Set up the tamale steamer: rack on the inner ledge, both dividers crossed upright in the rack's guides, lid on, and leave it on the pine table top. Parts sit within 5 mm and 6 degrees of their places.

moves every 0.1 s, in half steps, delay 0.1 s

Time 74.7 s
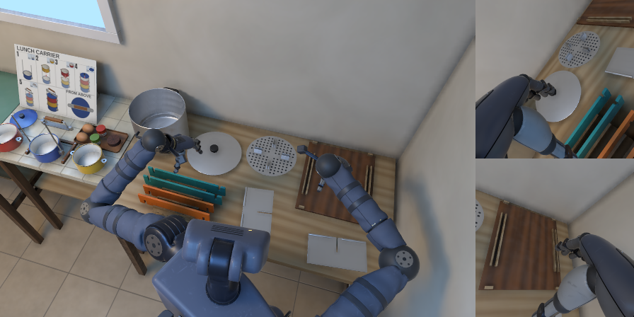C552 R586757432500600500566500575096t515488623i521606624m504606625r487607622l472604602e607716341 L463760454500600500434500425096t515512623i521394624m504394625r487393622l472396602e392760403

hold
R500496500 L500496500
R500486500e500486500 L500486500e500486500
R500474500e500472500 L500474500e500474500
R501462498e500462500 L501462498e500464500
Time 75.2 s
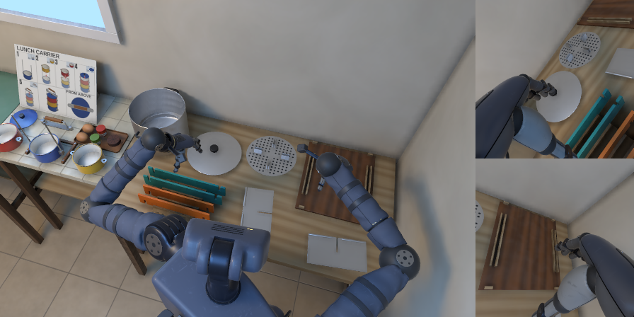C552 R586754433500600500566500575096t515488623i521606624m504606625r487607622l472604602e606713341 L463757454500600500434500425096t515512623i521394624m504394625r487393622l472396602e392757404

R499452497e500458500 L499452497e501456503
R500448500e500454500 L500448500e500452504
R500454500e500456500 L500454500e501456503
R500456500e500456500 L500456500e500458500
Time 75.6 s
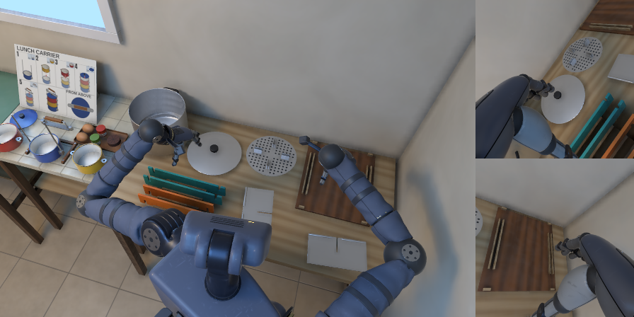C552 R586744432500600500566500575096t515488623i521606624m504606625r487607622l472604602e606704341 L463747454500600500434500425096t515512623i521394624m504394625r487393622l472396602e392747404

R500456500e500456500 L500456500e500456500
R500456500e500458500 L500458500e500456500
R501458498e500458500 L501458498e500458500
R501460498e500458500 L500458500e500458500
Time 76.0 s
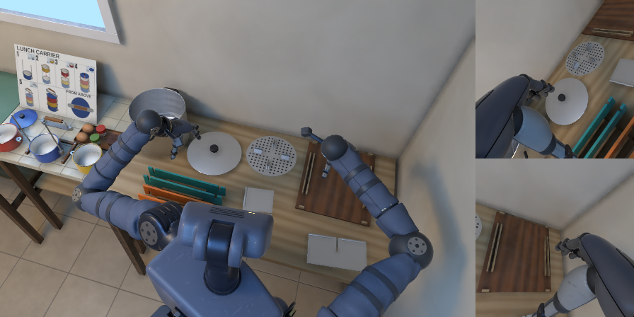C552 R586734432500600500566500575096t515488623i521606624m504606625r487607622l472604602e606694342 L463738454500600500434500425096t515512623i521394624m504394625r487393622l472396602e392738404

R500460500e500460500 L500460500e500460500
R500462500e500462500 L500462500e501462498
R500458500e500458500 L501458498e501458498
R500454500e500454500 L501454498e500454500
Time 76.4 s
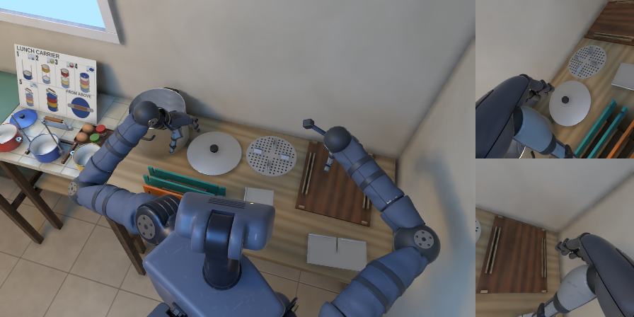C552 R586726433500600500566500575096t515488623i521606624m504606625r487607622l472604602e606685341 L463729454500600500434500425096t515512623i521394624m504394625r487393622l472396602e392729404

R501456498e500456500 L500456500e498456499
R501466498e500462500 L498466499e499462494
R500480500e502472501 L500480500e498474492
R500492500 L500492500
